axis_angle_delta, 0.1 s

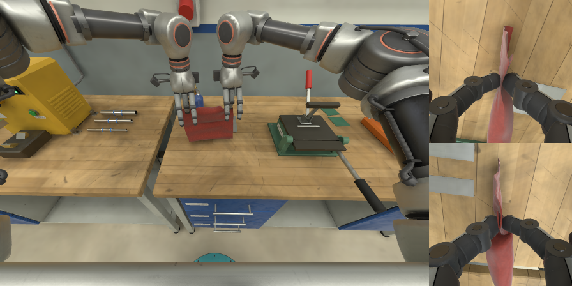R 618 -54 204, 1 -1 -100, -98 -17 -1, 0, tips 0 -9 146, 23 77 145, 0 9 147, -23 78 145. L 589 104 203, 1 0 -100, 99 17 1, 0, tips 0 11 145, 23 -78 145, 0 -7 146, -23 -77 145. Base. Head 0 48. Camera 129 0 521, 67 0 -74, 0 -100 0

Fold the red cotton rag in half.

right position: -2.5 -0.2 -3.1; rotation: 0.00 0.00 1.00 1.0; thumb: 0.0 1.5 -0.8; index: 0.0 0.1 0.0; middle: 0.0 -2.1 -1.1; ring: 0.0 0.1 0.0
left position: -2.9 -0.1 -3.1; rotation: 0.00 0.00 1.00 1.0; thumb: 0.0 -1.4 -0.7; index: 0.0 0.0 0.0; middle: 0.0 1.9 -0.9; ring: 0.0 -0.1 0.0
base: 0.0 0.0 0.0
head: -0.1 0.0
